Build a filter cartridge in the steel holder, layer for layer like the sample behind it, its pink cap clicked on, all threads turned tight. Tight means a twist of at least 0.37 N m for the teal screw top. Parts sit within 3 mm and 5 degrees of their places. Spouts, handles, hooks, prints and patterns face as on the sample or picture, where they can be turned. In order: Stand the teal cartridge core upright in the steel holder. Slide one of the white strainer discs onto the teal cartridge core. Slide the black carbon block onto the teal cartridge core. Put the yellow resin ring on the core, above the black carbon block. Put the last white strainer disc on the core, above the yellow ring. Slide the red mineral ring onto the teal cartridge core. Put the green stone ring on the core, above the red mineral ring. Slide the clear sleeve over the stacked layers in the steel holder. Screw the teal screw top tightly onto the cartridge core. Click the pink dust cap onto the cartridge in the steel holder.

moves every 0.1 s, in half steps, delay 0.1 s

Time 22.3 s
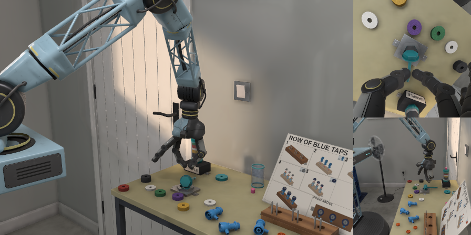C514 R506637621494600502405494532002t500485675i530619661m500510678r470621660e484485545

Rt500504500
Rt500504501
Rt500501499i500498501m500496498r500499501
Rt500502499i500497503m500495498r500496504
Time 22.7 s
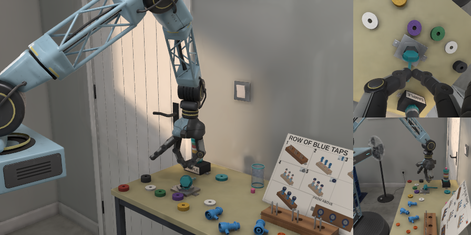C514 R506637621494600502405494532000t500488676i530624658m500508679r470624657e484485545

Ri500497503r500494505
Ri500501499r500494505
Rt500499500i500501499m500500499r500498501
Rt500493500i500503497m500508500r500504497
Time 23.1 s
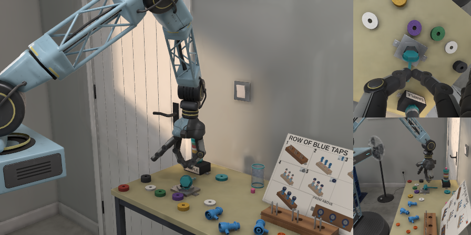C514 R506637621494600502405494532000t500488676i530621660m500508678r470619662e484485545

Rt500489500i500503497m500514500r500506495
Rt500490500r500505496
Rt500493500
Ri500501499r500502498
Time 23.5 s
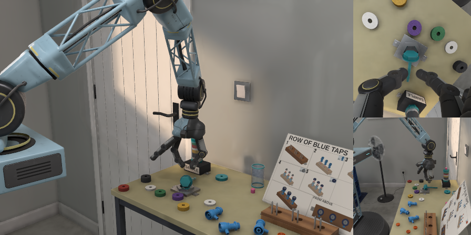C514 R506637621494600502405494532018t500478676i530624657m500520678r470623658e484485545

Rr500501499
hold
Rr500502498
R501500502
R505504514
R510510527498502501500
